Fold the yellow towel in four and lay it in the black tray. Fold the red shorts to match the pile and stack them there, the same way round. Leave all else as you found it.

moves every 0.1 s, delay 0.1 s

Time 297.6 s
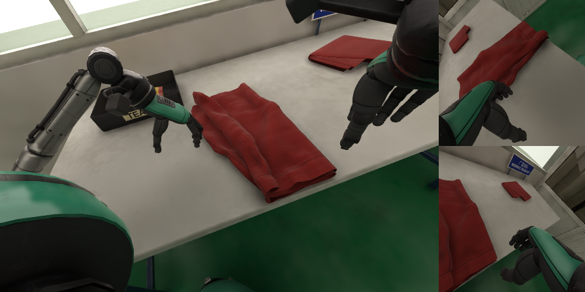C546 R544550300496600503562500578052t515513624i521580625m504580625r488581622l472583609e599503227 L460575327477597492408476469083t515503625i521405625m504404625r487403621l472403606e388560283 E533533

L492498497500500499500
L493495497500500499500
L494493497500500498500
L495490497501500498500
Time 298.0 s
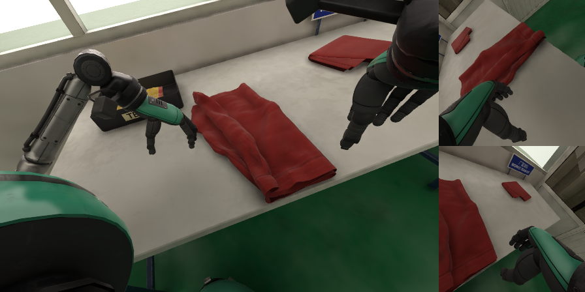C546 R544550300496600503562500578052t515513624i521580625m504580625r488581622l472583609e599503227 L457574326479597493408477469083t515503625i521405625m504404625r487403621l472403606e389564280 E533533

L496488496
L496486496501500499500
L496485496500500498500
L497483496500500498500
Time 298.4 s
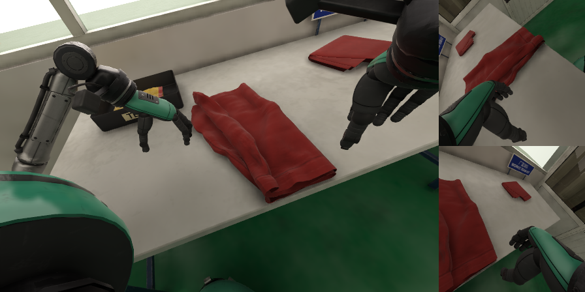C546 R544550300496600503562500578052t515513624i521580625m504580625r488581622l472583609e599503227 L455569324481598494407480469083t515503625i521405625m504404625r487403621l472403606e389566279 E533533

L498484497e497493503
L499485497501500499500e496490502
L499489497e497492501
L500492498e497493501
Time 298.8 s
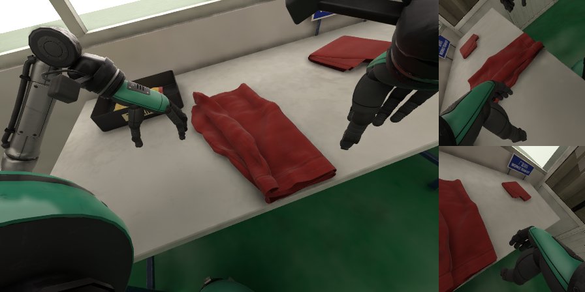C546 R544550300496600503562500578052t515513624i521580625m504580625r488581622l472583609e599503227 L455563323483598495407482469083t515503625i521405625m504404625r487403621l472403606e389564280 E533533

Le497494500
L500498500
hold
hold
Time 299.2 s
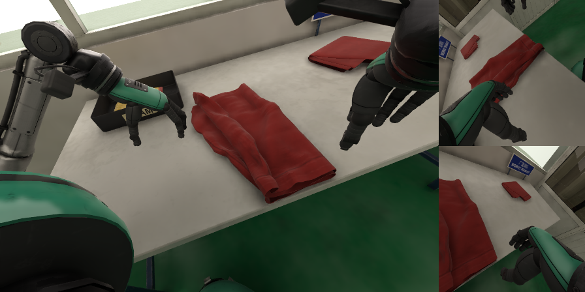C546 R544550300496600503562500578052t515513624i521580625m504580625r488581622l472583609e599503227 L455562323483598495407482469083t515503625i521405625m504404625r487403621l472403606e388562280 E533533

hold
B502498506
B504493515
B508488527
B511483538
